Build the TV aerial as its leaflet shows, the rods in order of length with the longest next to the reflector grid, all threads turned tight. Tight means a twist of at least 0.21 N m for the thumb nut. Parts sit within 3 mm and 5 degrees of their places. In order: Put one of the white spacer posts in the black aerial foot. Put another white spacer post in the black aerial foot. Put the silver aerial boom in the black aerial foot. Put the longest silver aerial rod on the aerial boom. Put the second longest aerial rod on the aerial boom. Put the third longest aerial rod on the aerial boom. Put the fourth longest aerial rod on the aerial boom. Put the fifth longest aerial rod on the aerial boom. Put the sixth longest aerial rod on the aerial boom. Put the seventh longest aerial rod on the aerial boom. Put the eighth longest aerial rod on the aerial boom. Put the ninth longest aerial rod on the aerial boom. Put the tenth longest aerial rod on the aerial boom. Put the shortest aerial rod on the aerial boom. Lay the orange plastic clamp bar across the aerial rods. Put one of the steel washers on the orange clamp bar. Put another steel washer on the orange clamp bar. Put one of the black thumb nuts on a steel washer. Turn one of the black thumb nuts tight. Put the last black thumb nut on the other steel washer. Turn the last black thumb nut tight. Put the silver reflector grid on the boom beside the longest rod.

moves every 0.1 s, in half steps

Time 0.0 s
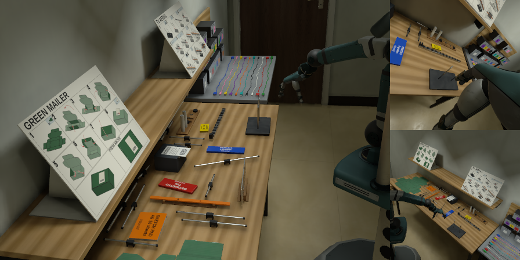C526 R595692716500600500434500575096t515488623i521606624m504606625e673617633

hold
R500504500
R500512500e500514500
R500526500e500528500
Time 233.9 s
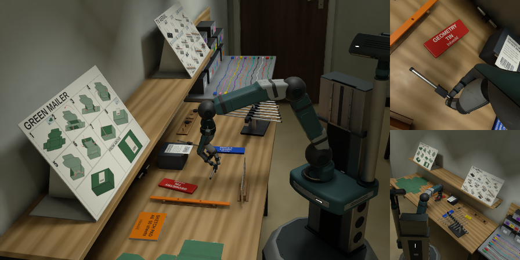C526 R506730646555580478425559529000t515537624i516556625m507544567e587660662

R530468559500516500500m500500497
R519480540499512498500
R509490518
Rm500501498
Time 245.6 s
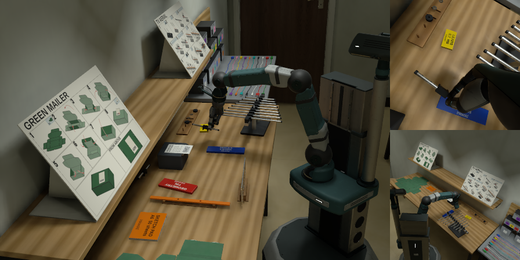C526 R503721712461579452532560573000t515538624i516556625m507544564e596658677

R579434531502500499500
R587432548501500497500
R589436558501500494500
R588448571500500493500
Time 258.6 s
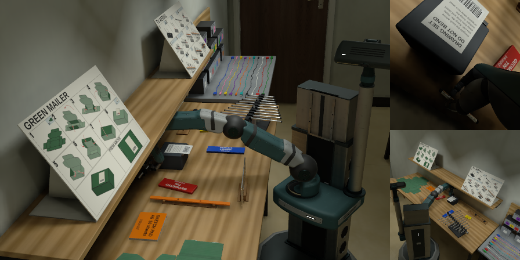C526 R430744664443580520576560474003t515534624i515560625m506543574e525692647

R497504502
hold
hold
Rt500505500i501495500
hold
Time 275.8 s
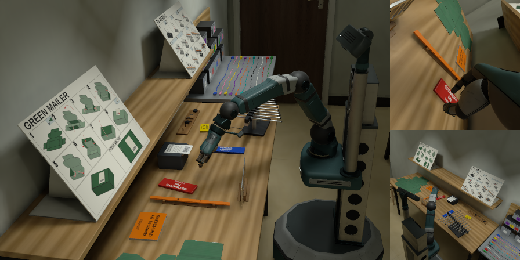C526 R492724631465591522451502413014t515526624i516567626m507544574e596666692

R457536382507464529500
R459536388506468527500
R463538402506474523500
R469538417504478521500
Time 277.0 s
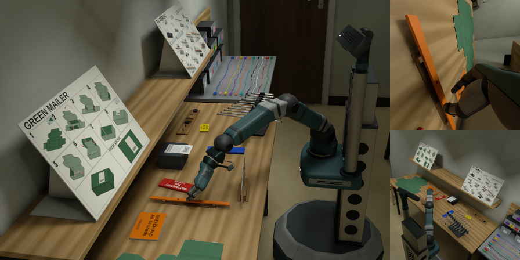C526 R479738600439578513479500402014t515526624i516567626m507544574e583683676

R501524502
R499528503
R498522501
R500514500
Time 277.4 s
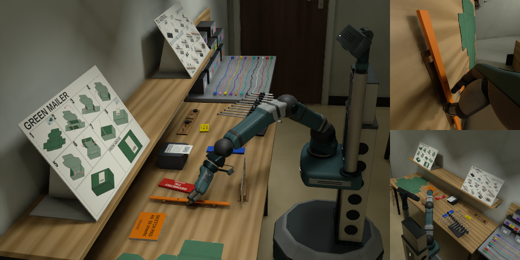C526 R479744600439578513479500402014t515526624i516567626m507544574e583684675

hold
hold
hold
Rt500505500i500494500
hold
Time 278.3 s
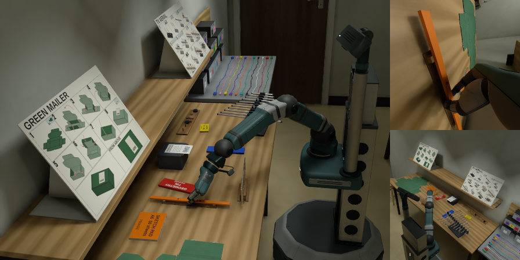C526 R479744600439578513479500402005t515531625i516560626m507544574e583684675

Rt500505498i501493497
Rt501512496i502488495m500500497
R500496500t502517495i503485495
R500476500m500500497
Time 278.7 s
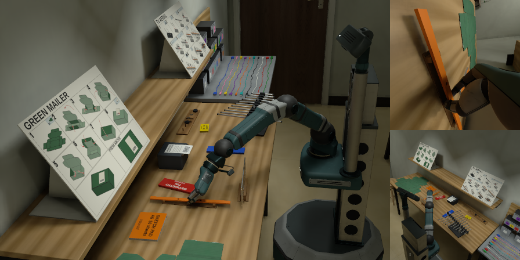C526 R479743600439578513479500402004t515532624i517558625m507544571e583684675

R502450503i502486495m500500497
R508426519t502514495m500500497
R516414538500502500500m500500497
R523410557500504500500
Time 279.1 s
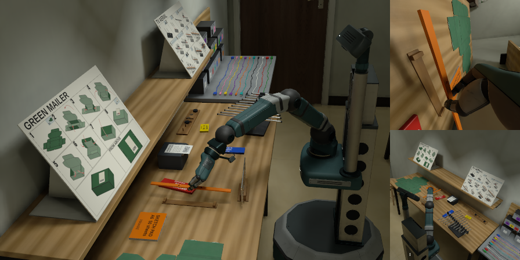C526 R481728605438578514478500402003t515533624i516558625m507544568e586679678

R528414568500506500500m500500497
R530424569500506500500
R527432566499506498500
R523444557501506497500m500500497
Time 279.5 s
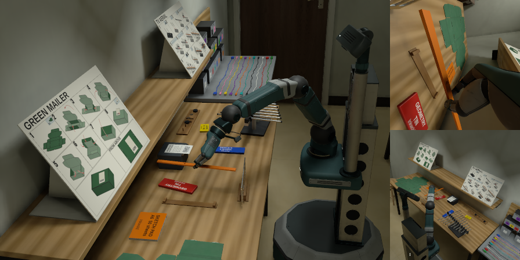C526 R487713618439578516474500403003t516533624i516558625m507544565e595668688

R518454548502506499500
R513466537
R509476528500502500500
R506486516500502500500
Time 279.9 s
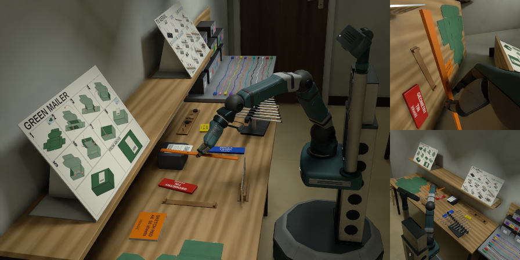C526 R490707625440578518472500404003t516533624i516558625m507544563e600664693

hold
hold
R498500501
hold
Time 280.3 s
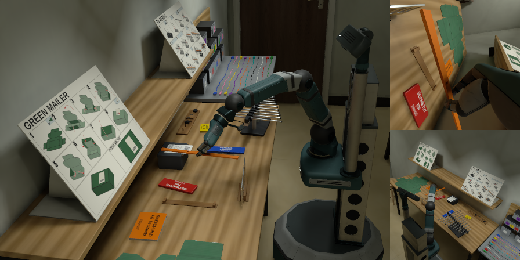C526 R490706625440578518471500404003t516533624i516558625m507544563e601664693

hold
B500500498
B500500494
B499500487
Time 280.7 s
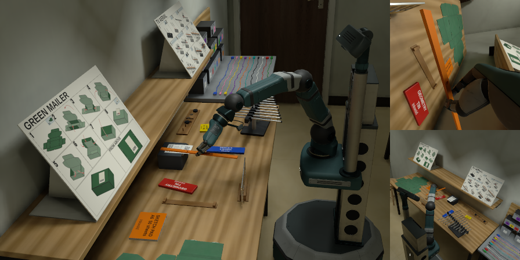C526 R489706627440578519470500404003t516533624i516558625m507544563e601664694

B498500479
B498500471
R499500503 B497500464
B497500458
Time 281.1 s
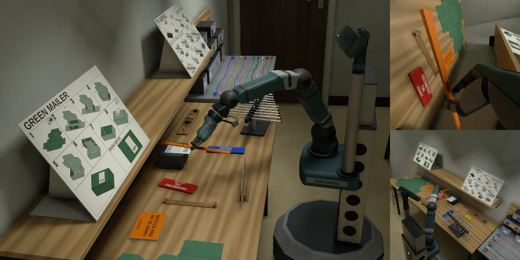C526 R483707641442578524462500407003t516533624i516558625m507544563e600664697

B496500452
B496500447
B495500441
R501498502 B495500435
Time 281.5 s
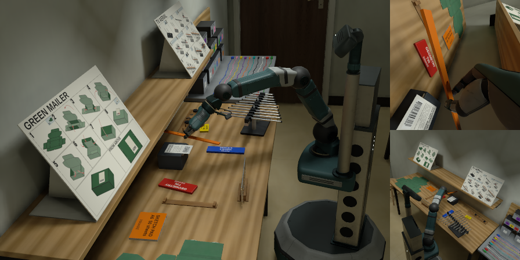C526 R476707667446578533448500414003t516533624i516558625m507544563e600664704

R499498503 B495500430
B494500425
B494500422
B493500419
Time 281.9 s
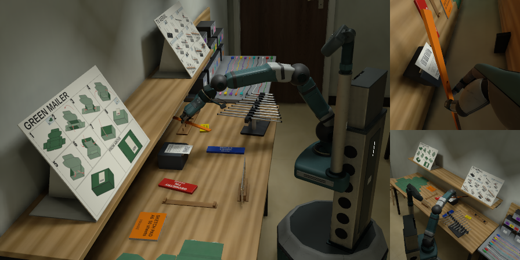C526 R472706705454578544431500428003t516533624i516558625m507544563e602664714

B494501416
R501500502 B493501413
B493501411
B493501410
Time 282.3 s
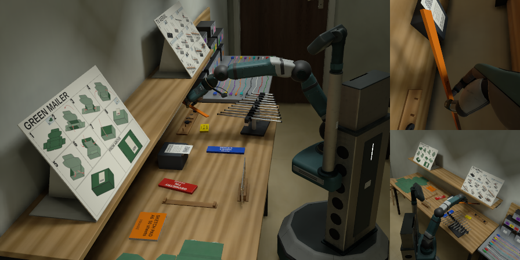C526 R479706747467578553415500447003t516533624i516558625m507544563e606664724

B493501410
B493501411
B493501412
B493501413
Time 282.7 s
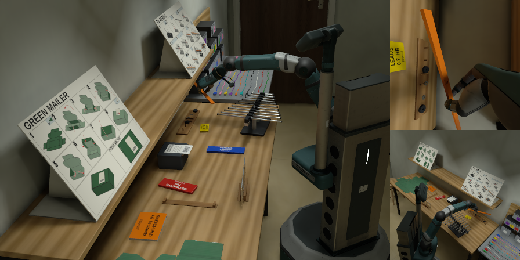C526 R496706788481578560405500470003t516533624i516558625m507544563e613664733

B493501414
B494501417
B494501420
B494501425
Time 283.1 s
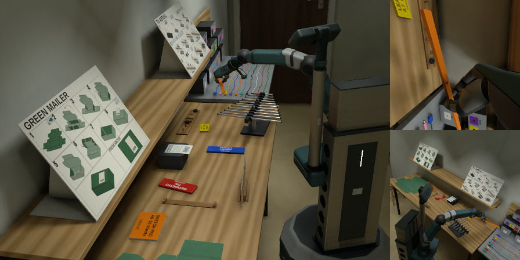C526 R521706821496578563400500493003t516533624i516558625m507544563e622664740

B494501429
B495501433
R500500500 B496501438
B496501444
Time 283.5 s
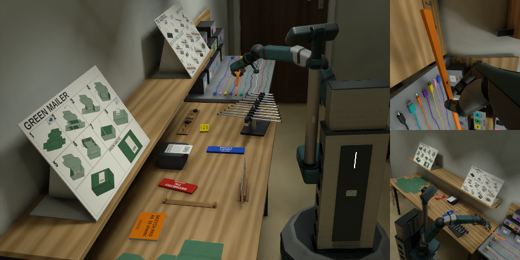C526 R545706842508578563401500512003t516533624i516558625m507544563e630664744

B496500450
B497500456
R500500500 B497500463
B498500469
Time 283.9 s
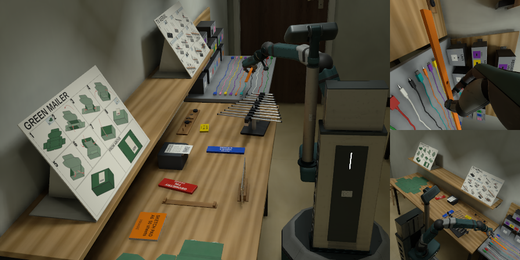C526 R563707854515578561403500524003t516533624i516558625m507544563e635664746

R499498498 B498500476
B499500483
R499500498 B499500491
B498500497
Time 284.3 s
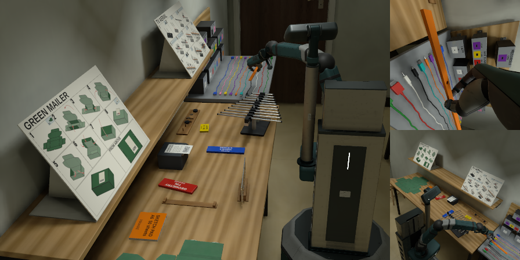C526 R569707857518578560404500528003t516533624i516558625m507544563e638664746

R500500500 B492500500
R500498500 B482500500
B471500501
B461500502
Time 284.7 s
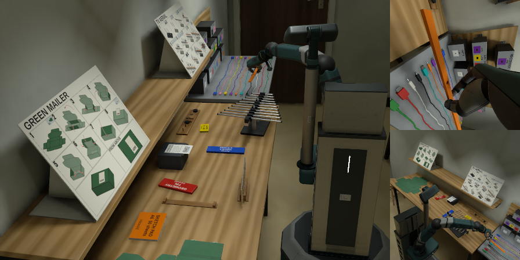C526 R568706849518578560404500528003t516533624i516558625m507544563e637664740

B452500502
B445500502
B438500501
B433500501
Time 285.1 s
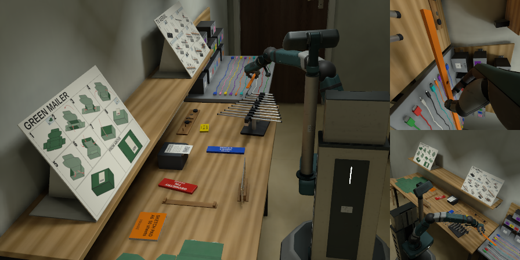C526 R562707826518578560404500528003t516533624i516558625m507544563e632664719

B430500500
B428500500
B428500500
B429500500
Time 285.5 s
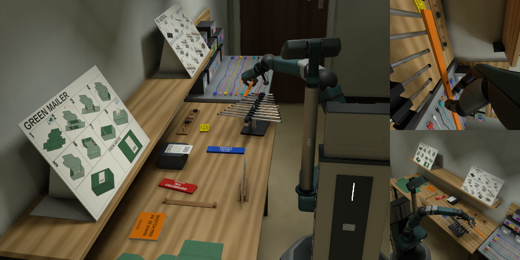C526 R556706797518578560404500528003t516533624i516558625m507544563e626664690

B433500500
B438500500
B444500500
B451500500
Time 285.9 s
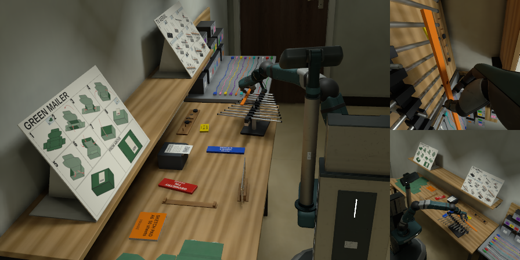C526 R551706772518578561404500528003t516533624i516558625m507544563e620664665

B460500500
B470500500
B480500500
B490500500
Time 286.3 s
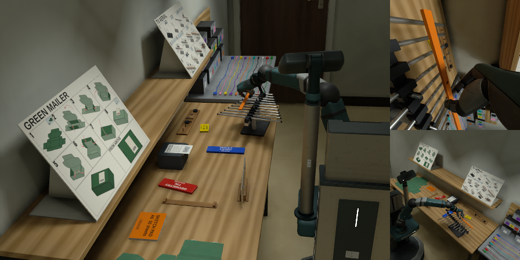C526 R548706761517578561404500528003t516533624i516558625m507544563e617664651

hold
hold
hold
hold
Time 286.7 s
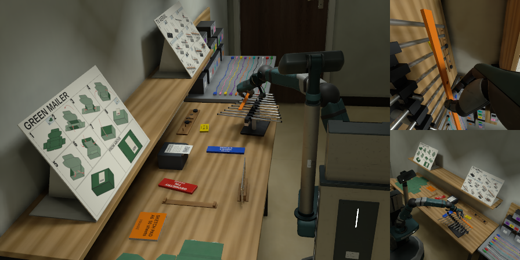C526 R548706761517578560404500528003t516533624i516558625m507544563e617664651

R522482490 B500500500
R542468479502502499500
R554476473502504499500
R548504478
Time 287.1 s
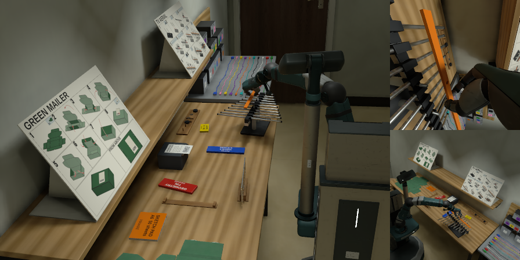C526 R556703757519577561404500529003t516533624i516558625m507544563e621661646

R530526487499502498500
R513532494
R504524499
hold
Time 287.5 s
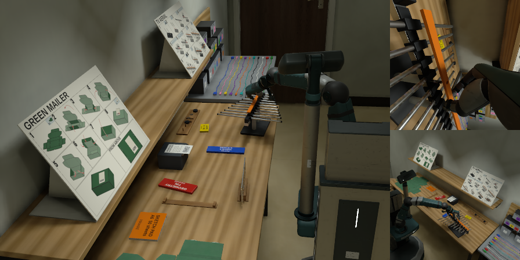C526 R559708756520577561405501530003t516533624i516558625m507544563e624659643

R500500500
hold
R500500500
hold
R500502500
R500504500
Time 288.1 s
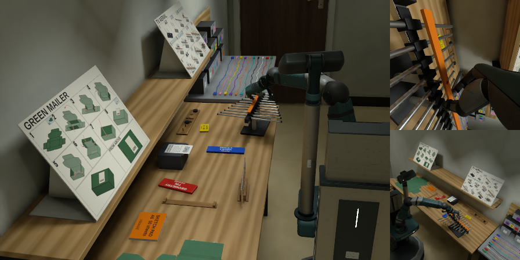C526 R559708756520577561405501530003t516533624i516558625m507544563e624659643

R500508500499500498500
R500508500
R500512500
R500514500
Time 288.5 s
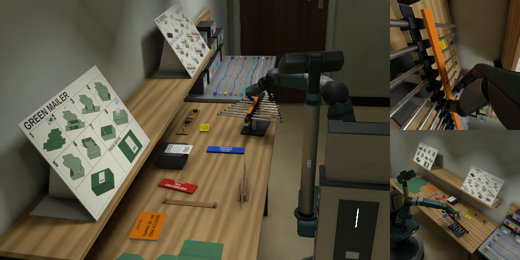C526 R559710756520577560405502530003t516533624i516558625m507544563e623660644

R500512500
Rt501514496i503485494m500501500
R502502499
hold
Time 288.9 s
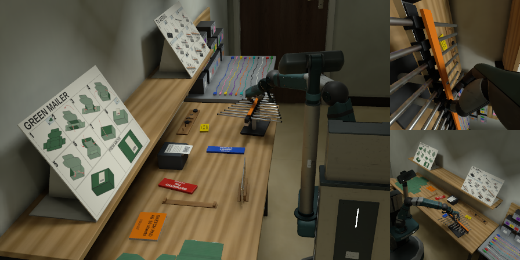C526 R559711756520577560405502530004t516532624i517558625m507545563e623660644

hold
R500504500
R500510500
R500510500
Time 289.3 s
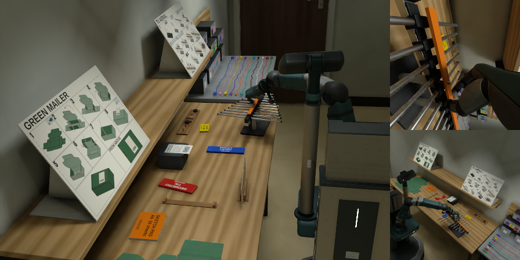C526 R559712756520577560405502530004t516533624i517558625m507545563e623660644

hold
hold
Rt501507498i501492497
Rt500499500i500499500
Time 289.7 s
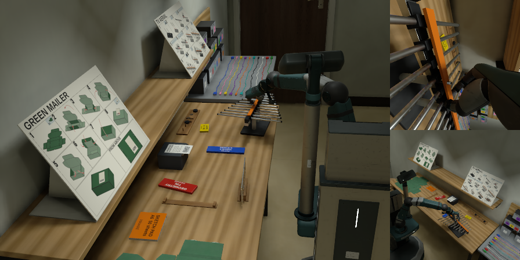C526 R559713756520577560405502530004t516532624i517559625m507545563e623660644

Rt500498500i500502500
Rt500496500i500504500
Rt500494500i500508500m500500502
Rt500493500i499509500m500500504
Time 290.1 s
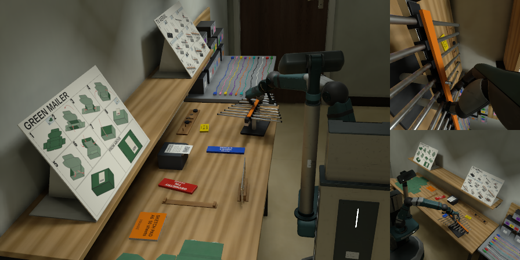C526 R559713756520577560405502530012t516527624i517564625m507545564e623660644

Rt500496500i499509500m499500506
Rt499500500i499503500m499500506
R500490500i499500500m500500506
R500472500t500501500m500499504
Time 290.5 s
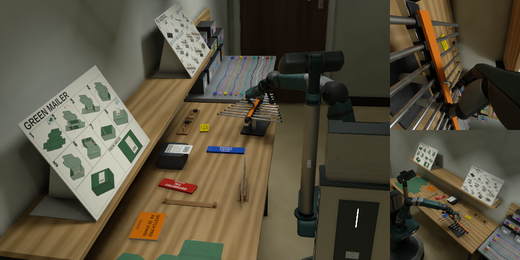C526 R559712756520577560405502530017t515525624i515569625m506545571e623660644

R500462500i500498500m500499504
R500464500m500500502
R500476500i500499500m500500501
hold
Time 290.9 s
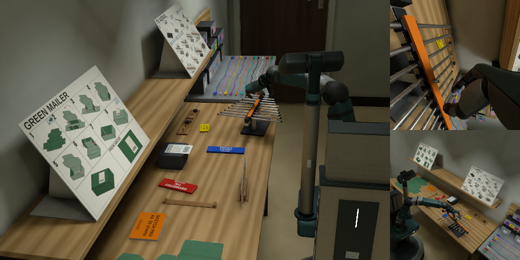C526 R559706756520577560405502530015t515526624i515568625m506544574e623660643

R502496499
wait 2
Rt500499501i500502501
Rt500491502i499511502
Rt500478502i499524501
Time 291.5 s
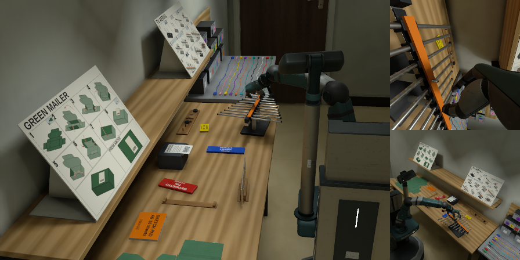C526 R559705756520577560405502530024t515521626i515575627m506544574e623660643

Rt500469499i500531498
Rt500471497i501526496
hold
hold
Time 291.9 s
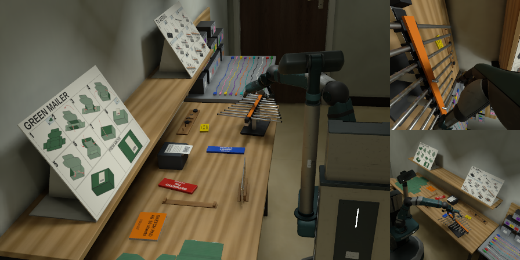C526 R559705756520577560405502530070t515489623i515605624m506544574e623660643

hold
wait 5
R500498500
R500490500e500490500
R500478500e500478500
